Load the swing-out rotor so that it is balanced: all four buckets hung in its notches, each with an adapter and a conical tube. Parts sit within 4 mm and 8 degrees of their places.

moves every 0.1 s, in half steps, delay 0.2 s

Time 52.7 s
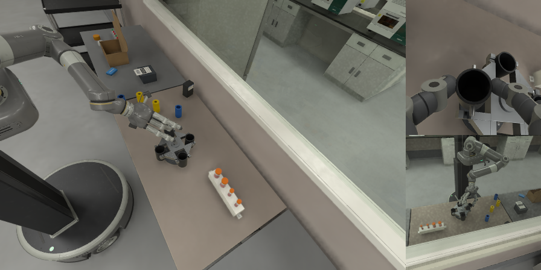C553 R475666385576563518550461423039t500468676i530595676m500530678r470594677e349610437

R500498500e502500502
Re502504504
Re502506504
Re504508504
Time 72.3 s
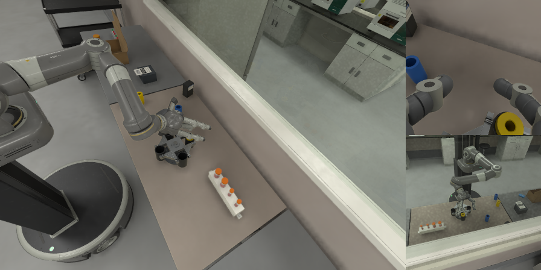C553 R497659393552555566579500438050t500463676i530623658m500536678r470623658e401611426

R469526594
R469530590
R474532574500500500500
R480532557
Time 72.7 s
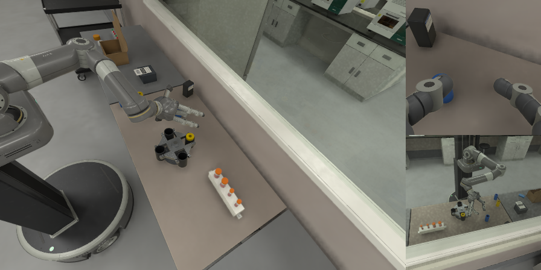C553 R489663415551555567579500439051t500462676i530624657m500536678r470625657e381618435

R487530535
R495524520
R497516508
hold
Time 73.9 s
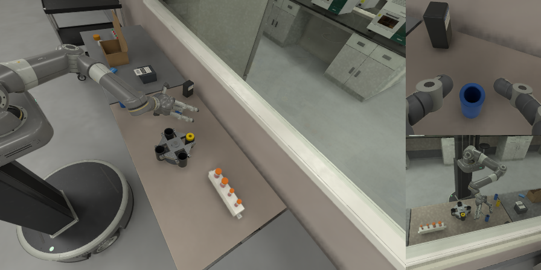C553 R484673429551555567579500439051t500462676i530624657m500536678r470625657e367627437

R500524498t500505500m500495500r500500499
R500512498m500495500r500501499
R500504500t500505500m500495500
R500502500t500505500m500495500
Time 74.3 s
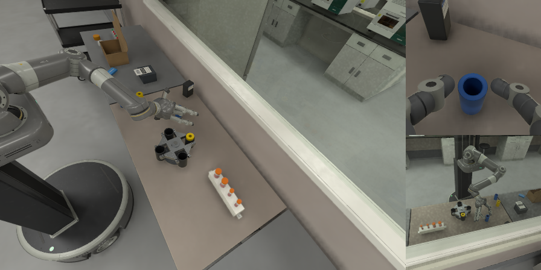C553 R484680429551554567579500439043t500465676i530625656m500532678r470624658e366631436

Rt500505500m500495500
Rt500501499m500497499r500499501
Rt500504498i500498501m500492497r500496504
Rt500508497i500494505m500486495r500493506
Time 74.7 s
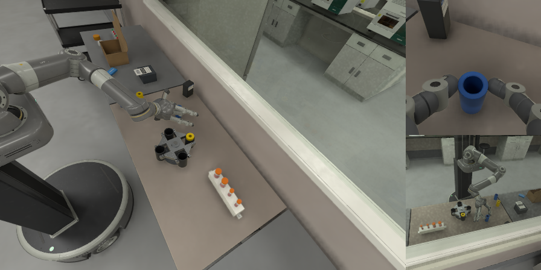C553 R484680429551554567579500439035t500470676i530624658m500528678r470625656e366631436

R500498500t500509497i500491507m500486495r500493506
R500486500t500509498i500492506m500486496r500492506
R500470498t500509498i500495504r500492506
R501452490500502498500i500498501r500492506
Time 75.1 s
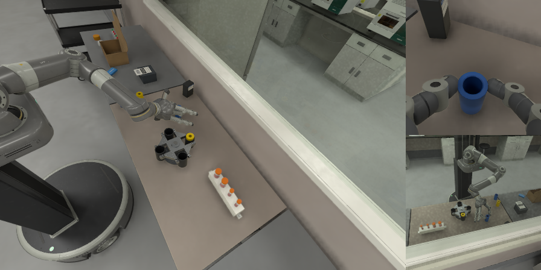C553 R484680429551555567579500439033t500470675i530615665m500526677r470619662e366631436

R501438482500504498500r500492505
R503430464500510500500r500492505
R506430444500514500500i500502498r500492505
R509438430500516500500r500492505
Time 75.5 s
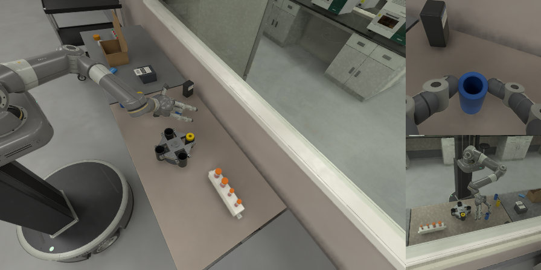C553 R484670427553554566578500438032t500471675i530606672m500526678r470610668e367626437

R510450423500520500500
R510460417500522500500
R510466413500522500500
R511476411500524500500
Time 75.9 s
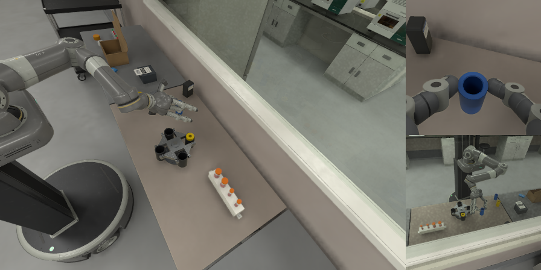C553 R486657412561554558569500428032t500471675i530602674m500526678r470601674e371619438

R511482409500524500500
R511486409500524500500
R511490407500524500500
R511494407500524500500
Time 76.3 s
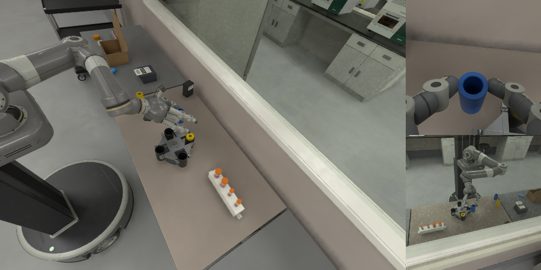C553 R489651392570554547556500417032t500471675i530602674m500526678r470600675e379616436

R513498407500524500500
R513504409498524500500
R511508411498524500500
R508512422500522500500e530526480
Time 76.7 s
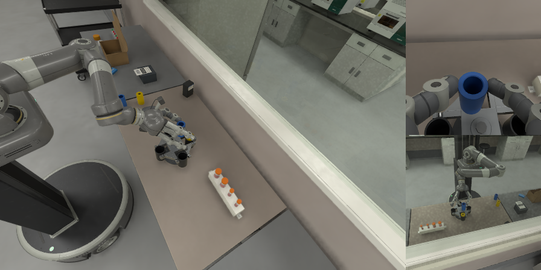C553 R492650371577554534540501408032t500471675i530602674m500526678r470600675e388616432

R507514438500518500500
R505516458498512500500
R504516476498508500500
R501510490
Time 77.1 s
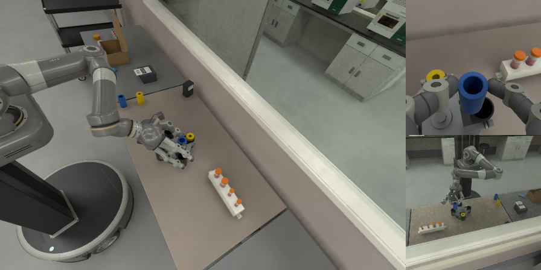C553 R495652353581555521525500403032t500471675i530602674m500526678r470600675e396621428

hold
R500500500
hold
hold
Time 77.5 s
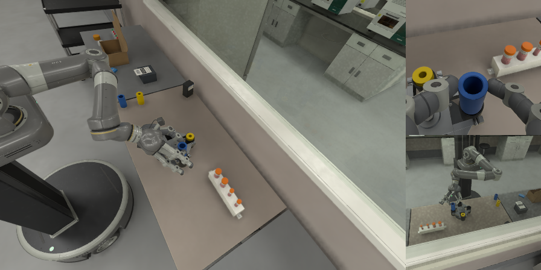C553 R495655350582555518521500402032t500471675i530602674m500526678r470600675e397623427

hold
R502500500
R504502498502500500500
R502506498
R500512500
R500516502
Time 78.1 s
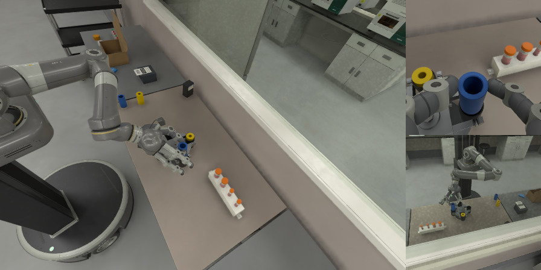C553 R495655350582555518521500402032t500471675i530602674m500526678r470600675e397623427

R500520500
R500528500
R500538500
R500540502
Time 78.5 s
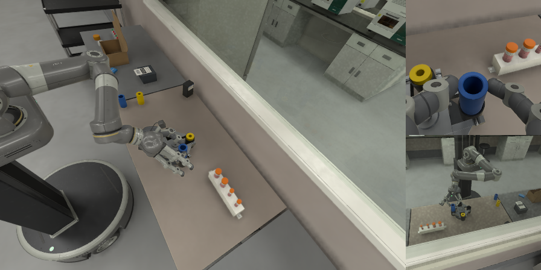C553 R496658350582555518521500402032t500471675i530602674m500526678r470600675e397625426

R500534500
R500530500
R500528500
R500520500
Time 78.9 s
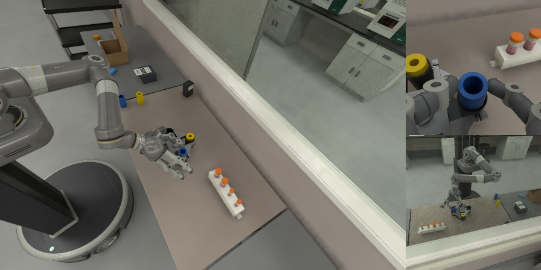C553 R496667350582555518521500402032t500471675i530602674m500526678r470600675e395630426

R500510500
R500504500
hold
hold
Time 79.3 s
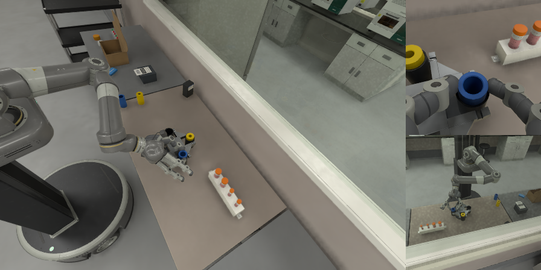C553 R496671350582554518521500402032t500471675i530602674m500526678r470600675e394633425

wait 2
Rt500504499i500503498m500493498
R500498500t500501500i500501500m500499500
R500496500t500498500m500501500
Rt500497500m500503500
R500498500t500497500
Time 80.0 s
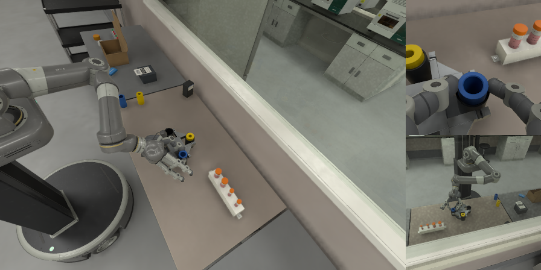C553 R496671350582555518521500402034t500470676i530601674m500527678r470600675e394633425

R500496500m500503500r500502499
R498486500i500511493r500512493
R496476504500502500500t500496500i500512492m500504500r500514491
R487466519500510500500t500495500i500517487m500506500r500513492
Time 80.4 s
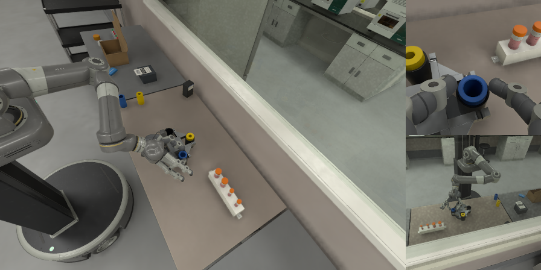C553 R496670350582555518521500402040t500467676i530603674m500530678r470601674e394632425

R477460538500518500500t500495500i500511491m500505500r500509493
R466464558500524500500i500509493r500511491e383462558
R459472567500528502500i500509492r500510492e363436560
R453480573498530502500i500509492e348432547
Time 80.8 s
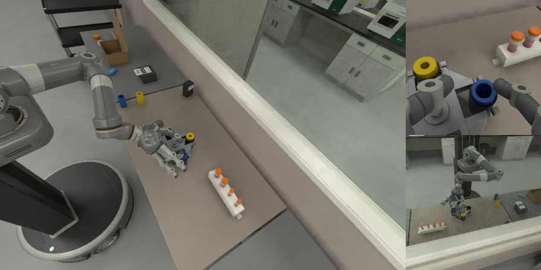C553 R492663355583555510512501401049t500463676i530616665m500536678r470616664e385630430

R450484577498530502500i500505496e339442532
R448486580498528502500i500505496e345442515
R446488582500524502500i500504496
R448490582500522502500i500502498
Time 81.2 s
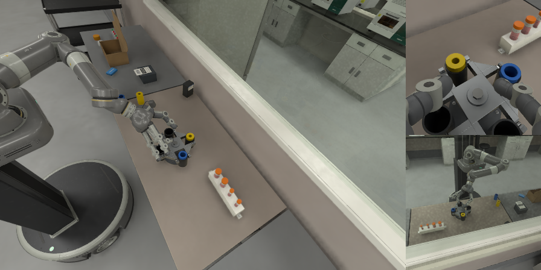C553 R481658371583556492490501401051t500462676i530622660m500536678r470625657e354616441

R450494577498518502500i500502498
R457496569498512502500i500504497
R472498548500508500500
R486498527i500502498
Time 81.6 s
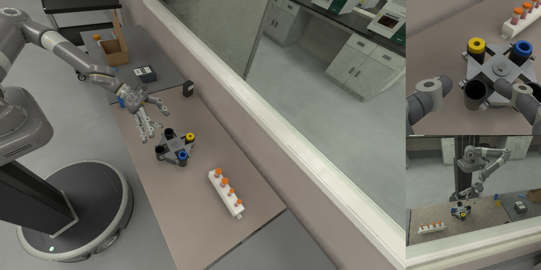C553 R470657388580557480476500403051t500462676i530622659m500536678r470625657e327598439

R491500517500502502500
R489500515
R489500515
R489502515500502500500
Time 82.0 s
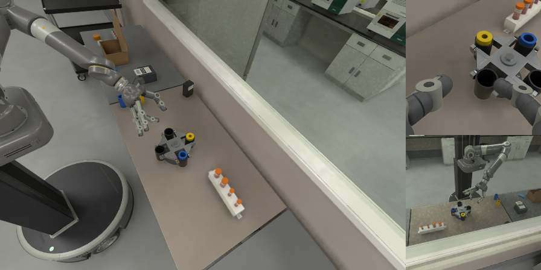C553 R466656394579557477473500404051t500462676i530625657m500536678r470625657e322584436

R489500517
R491502515500502502500e524422480
R489504511500502502500e544396471
R491500515e559382458
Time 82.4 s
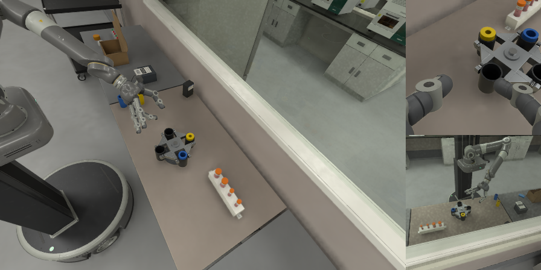C553 R463656397579557477472500404051t500462676i530625657m500536678r470625657e322574433

R481496535
R466498556
R455502565
R449504572502498500500
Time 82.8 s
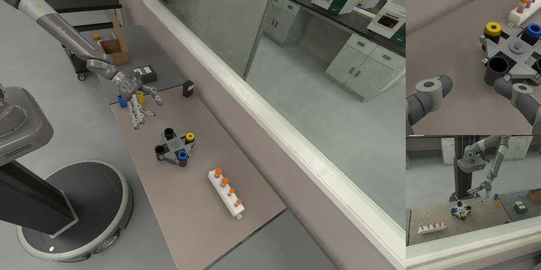C553 R459656404578557476471500404051t500462676i530625657m500536678r470625657e334550424

R446506580502494502500
R444510580500490502500
R444512580500486502500
R444516580500482502500e462508497
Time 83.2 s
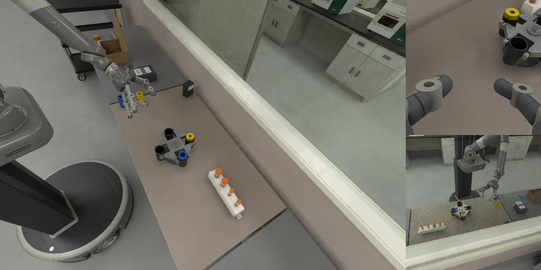C553 R448657420579558479474500403051t500462676i530625657m500536678r470625657e335540417

R446520576502478502500
R446526576502474502500
R451530571500474502500
R460536555500476502500
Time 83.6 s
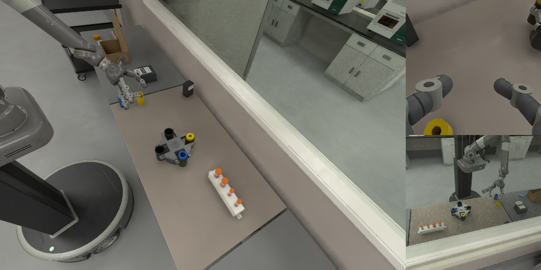C553 R435661438580559491489500401051t500462676i530625657m500536678r470625657e327541416

R471538540500482502500
R484532523500488500500
R493526510
R498514502
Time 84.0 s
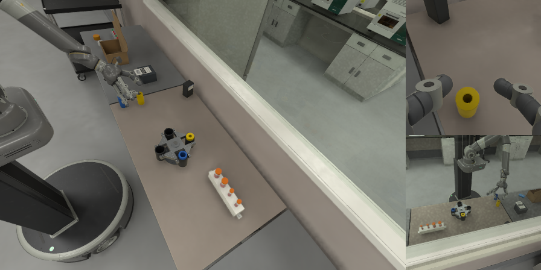C553 R427669449580560503504499400051t500462676i530625657m500536678r470625657e319548419

hold
hold
hold
hold
R500514500
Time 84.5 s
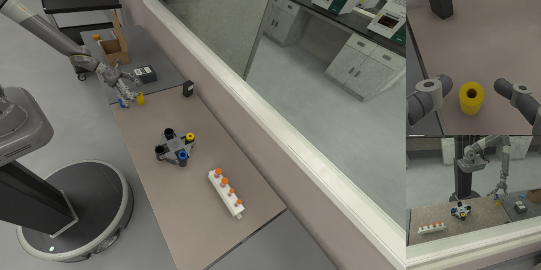C553 R426672450580560504506499400051t500462676i530625657m500536678r470625657e316552420

R502528498502500502500t500503500m500497500
R502534500t500502500i500499501m500496499
R500530500t500503500i500499500m500497500
R500522500t500505500i500499500m500495500
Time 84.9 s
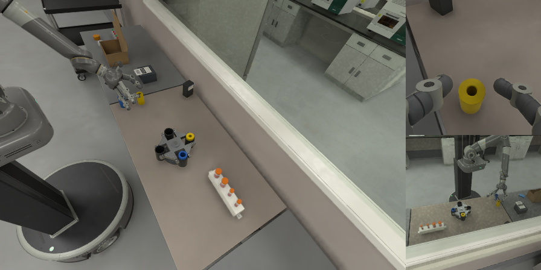C553 R427676450580560505506500400049t500463676i530625657m500535678r470625657e316555422

R500512500i500501499
R500506500t500505500m500495500
Rt500505500i500501500m500495500
Rt500504500m500495500
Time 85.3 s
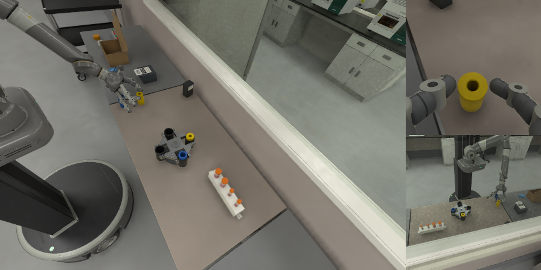C553 R427680450580560505506500400040t500467676i530625657m500530678r470625657e314561424

Rt500505500m500495500
R500500498t500502499i500498501m500495498
Rt500506498i500496504m500490497r500496503
R500498500t500509497i500493506m500485495r500492507
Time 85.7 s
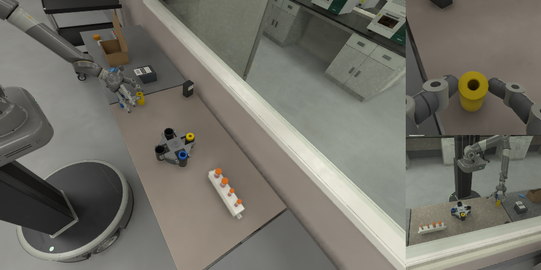C553 R427680450580560505506500400034t500470676i530625657m500527678r470625657e314561425

R500484498i500492506r500492507
R502468494t500510497i500492506r500492506
R509456483500506500500i500492506r500492506
R516448467500512500500i500492505r500492505
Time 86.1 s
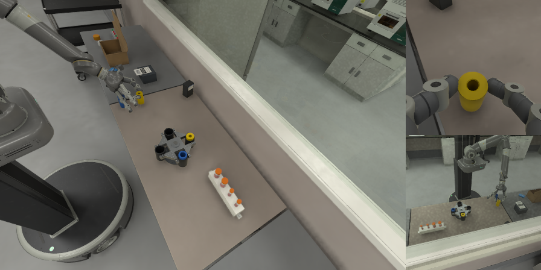C553 R427678450580560505506500400032t500470676i530617663m500526678r470617663e314560424

R526446446500518500500i500492505r500492505
R533448428500524500500i500492505r500492505e540446475
R538458419500526500500i500492505r500492505
R540464417500526500500i500492505r500493504
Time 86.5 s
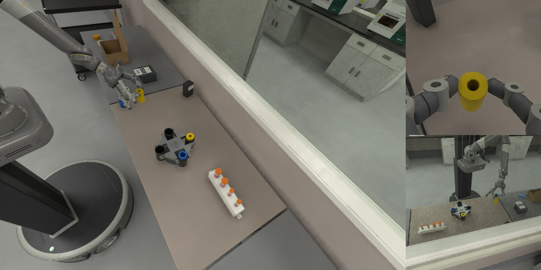C553 R431667440580560496495500400032t500471675i530608670m500526678r470607670e321547419

R540468415498524500500i500493504r500496502
R541474413498524500500
R543476411500524498500r500498501
R543478411500522500500
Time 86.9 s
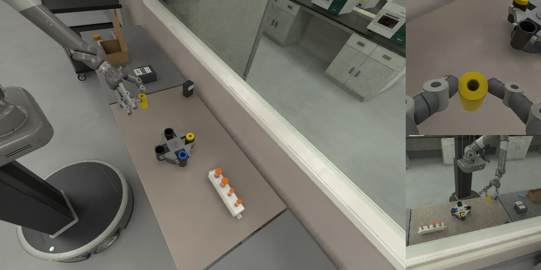C553 R440659421577561481477500403032t500471675i530599675m500526678r470600674e330538414

R543482413500520500500
R543486411500520500500e532498502
R541486411500518500500e532502504
R541486411498516500500e536502505
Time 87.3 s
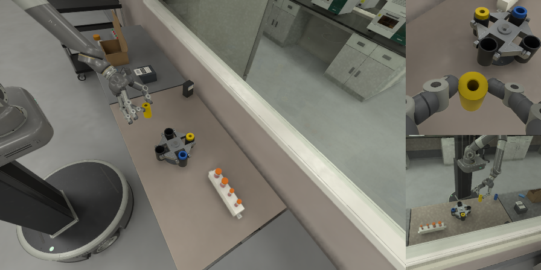C553 R450655401573561469461500408032t500471675i530598675m500526678r470599675e339534412

R543490409498516498500e537508509
R543492409500514498500e535516515
R541494409500510500500e532526524
R539498413500508500500
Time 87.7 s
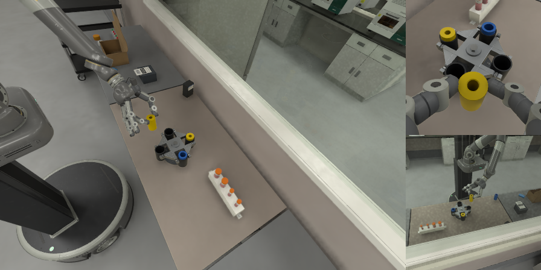C553 R459652381569560460450500414032t500471675i530598675m500526678r470598675e347535414

R529502438500506500500
R517502463
R512502473
R510502475500502500500
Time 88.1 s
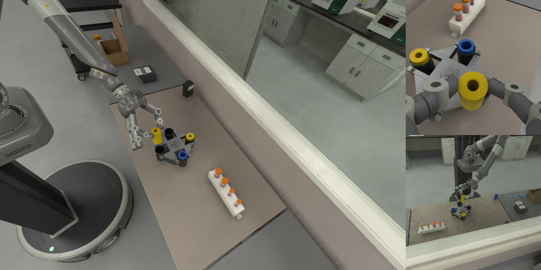C553 R467652365566561456445500416032t500471675i530598675m500526678r470598675e353542420

R510506477
R510512475
R507508486498500498500e489584537
hold
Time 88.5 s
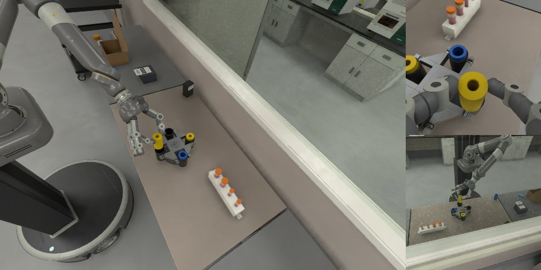C553 R469654358566561456444500417032t500471675i530598675m500526678r470598675e351557430

hold
R500500500
hold
hold
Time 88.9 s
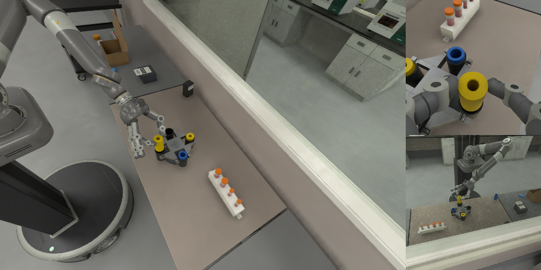C553 R470654358566560455444500417032t500471675i530598675m500526678r470598675e349568435

R502504500
R502508500
R500510500
R500512500
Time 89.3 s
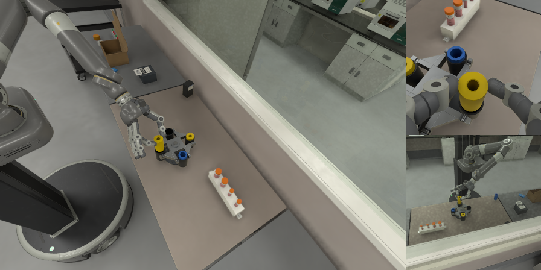C553 R470655358566560455444500417032t500471675i530598675m500526678r470598675e350569435

R500516500
R500526500
R500536500
R500538500
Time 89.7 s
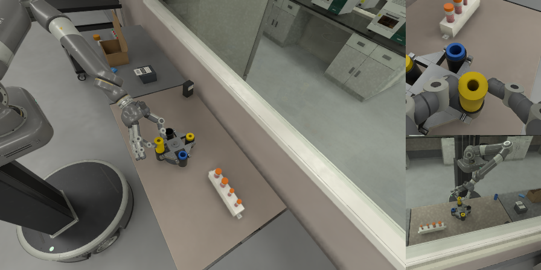C553 R470659358566560455444500417032t500471675i530598675m500526678r470598675e350574437

R500536500
R500532500
R498530500
R498524500
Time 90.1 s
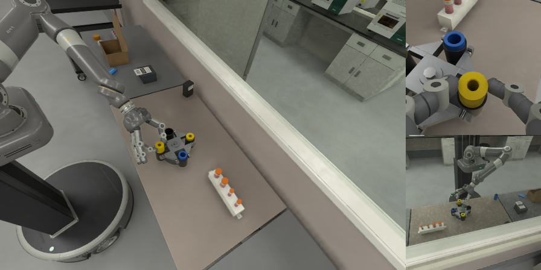C553 R471667357566560455444500417032t500471675i530598675m500526678r470598675e350585440

R500514500
R500506500
hold
hold
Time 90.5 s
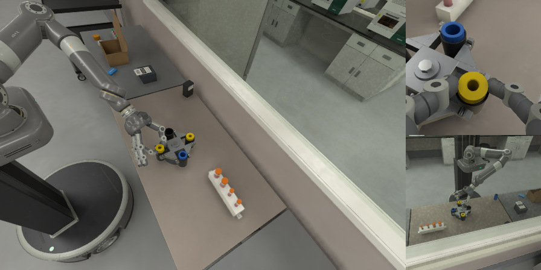C553 R470671357566560455444500417032t500471675i530598675m500526678r470598675e350591441

Rt500507498i500499500m500490497r500499500
R500498500t500502499i500499500m500497499r500499500
R500496500t500499500i500501500m500501500r500501500
Rt500498500i500501500m500502500r500501500
R500498500t500497500m500503500
R500496500t500497500
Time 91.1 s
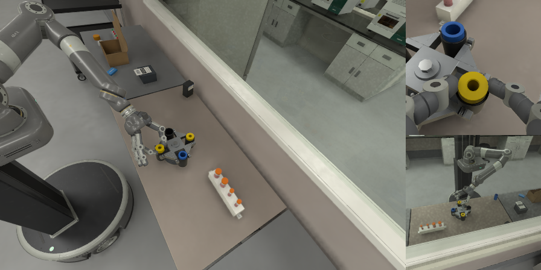C553 R470671357566560455444500417034t500470675i530597676m500527678r470598675e350591441

R500486500
R496476504500498502500t500497500i500512493m500504500r500512493
R482474523500494500500t500495500i500519488m500506500r500518488
R465476544500492500500i500519487m500506500r500519487
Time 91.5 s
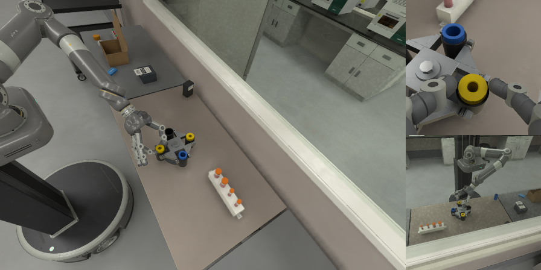C553 R470670358566560455444500417040t500467676i530598675m500530678r470599675e350589441

R449482562500488500500i500513491r500513491
R443490572500486500500i500510492r500510492
R438496576500484500500i500507494
R438500578500484500500r500504496
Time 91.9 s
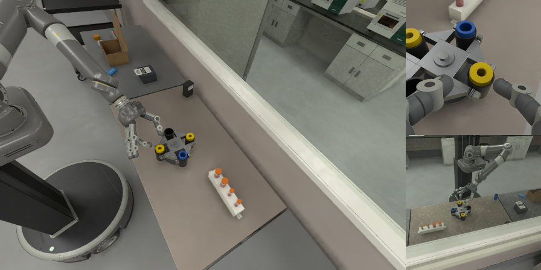C553 R463664367569561460450500414050t500463676i530617663m500536678r470618663e338579438

R438502578500484500500
R438504578500484500500
R440506576500486500500i500501499r500501499
R440508578500486500500
